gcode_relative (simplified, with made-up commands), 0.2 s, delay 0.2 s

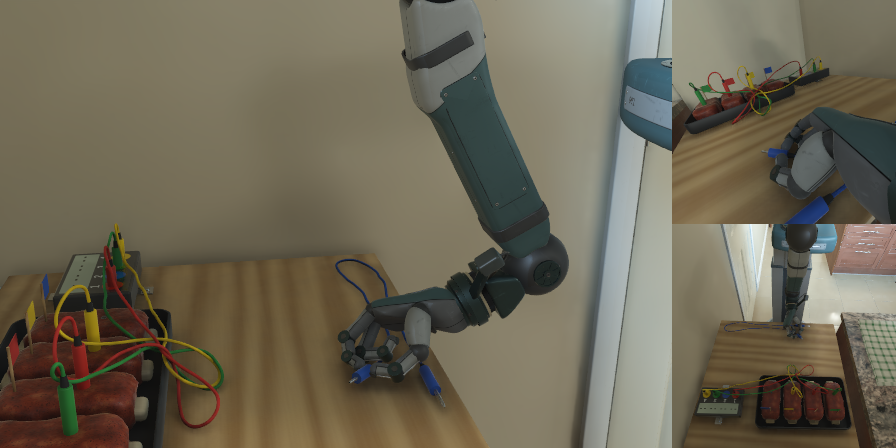R 472 59 10, 56 58 -59, 72 -69 0, 1, tips 18 36 106, 19 59 108, 6 45 64. Base. Camera 583 795 444, -10 -94 -32, -99 11 0

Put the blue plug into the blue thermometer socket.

G91 G1 X27.3 Y-23.8 Z24.7 A-6.3 B0.4 C0.4 S0.0
M100 (middle) 0.0 0.0 -1.4
